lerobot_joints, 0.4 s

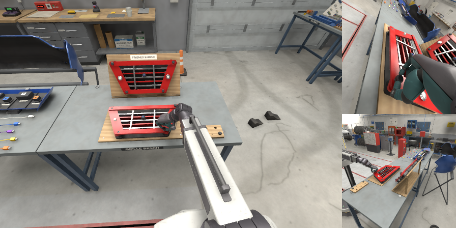R joints -8 83 44 33 -62 -62, 605 180 57, 0 0 -100, 49 87 0, 4, tips 17 29 104, 18 62 104, 6 33 78, -9 29 70, -18 31 63. Torso joints 695. Base. Head -3 47. Camera 33 167 803, 68 -4 -73, -5 -100 0
{"j1.pos": -8.2, "j2.pos": 82.7, "j3.pos": 43.6, "j4.pos": 32.6, "j5.pos": -62.1, "j6.pos": -62.4, "grip.pos": 4, "thumb_x.pos": 17.2, "thumb_y.pos": 28.7, "thumb_z.pos": 104.2, "index_x.pos": 18.3, "index_y.pos": 61.8, "index_z.pos": 104.4, "middle_x.pos": 6.3, "middle_y.pos": 33.3, "middle_z.pos": 77.9, "ring_x.pos": -8.5, "ring_y.pos": 29.5, "ring_z.pos": 69.9, "little_x.pos": -17.8, "little_y.pos": 30.6, "little_z.pos": 62.5, "t1.pos": 695.1, "forward.pos": 0.0, "left.pos": 0.0, "turn_left.pos": 0.0, "pan.pos": -3.0, "tilt.pos": 46.9}

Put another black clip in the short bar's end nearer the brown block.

{"j1.pos": -8.2, "j2.pos": 82.1, "j3.pos": 43.8, "j4.pos": 32.7, "j5.pos": -61.6, "j6.pos": -62.8, "grip.pos": 6, "thumb_x.pos": 17.2, "thumb_y.pos": 27.7, "thumb_z.pos": 104.2, "index_x.pos": 18.3, "index_y.pos": 62.8, "index_z.pos": 104.4, "middle_x.pos": 6.7, "middle_y.pos": 33.5, "middle_z.pos": 77.8, "ring_x.pos": -8.9, "ring_y.pos": 29.4, "ring_z.pos": 69.3, "little_x.pos": -17.8, "little_y.pos": 30.6, "little_z.pos": 61.5, "t1.pos": 695.1, "forward.pos": 0.1, "left.pos": 0.0, "turn_left.pos": 0.0, "pan.pos": -3.1, "tilt.pos": 46.9}
